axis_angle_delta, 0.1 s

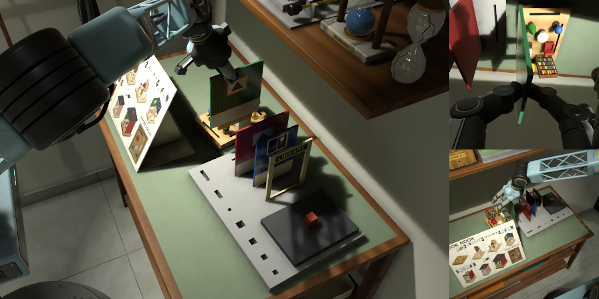R 757 162 296, 44 18 -88, -20 98 10, 0, tips 0 -13 175, 30 99 175, 0 10 177, -30 94 176. Base. Camera 374 -700 973, 28 64 -71, 92 -40 0

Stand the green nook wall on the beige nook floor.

position: -0.8 4.7 1.6; rotation: 0.67 -0.24 0.71 2.1; gripper: 0.0; thumb: 0.0 1.9 -0.9; index: 0.0 -0.2 0.0; middle: 0.0 -2.9 -1.6; ring: 0.0 0.0 0.0
base: 0.0 0.0 0.0
